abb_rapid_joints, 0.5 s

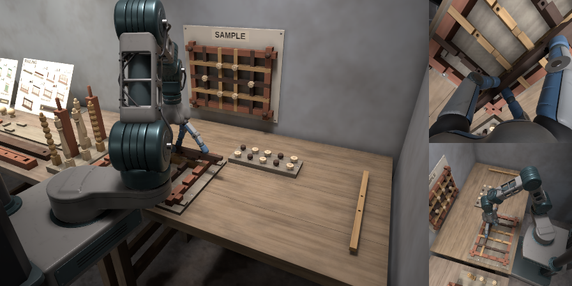R joints 57 -87 20 113 -1 50 25, 441 37 887, -6 -2 -100, 99 11 -6, 9, tips 0 -14 156, 118 0 143, 0 14 156, -118 0 143. Torso joints 571. Base. Camera -240 -612 1410, 71 51 -48, 56 -82 -3
MoveAbsJ [57.1,-87.3,19.6,113.4,-1.4,50.4,24.9], vmax, fine, tool0;
g_MoveTo 9.0;
Set_thumb [0.0,-13.8,155.9];
Set_index [117.7,0.0,143.1];
Set_middle [0.0,14.1,156.1];
Set_ring [-118.0,0.0,142.8];
Set_torso [570.7];
Set_base [0.0,0.0,0.0];

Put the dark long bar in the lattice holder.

MoveAbsJ [55.4,-98.1,18.8,118.3,-3.7,46.6,38.5], vmax, fine, tool0;
g_MoveTo 0.0;
Set_thumb [0.0,13.9,137.0];
Set_index [111.2,0.0,147.7];
Set_middle [0.0,-25.8,123.0];
Set_ring [-111.7,0.0,147.3];
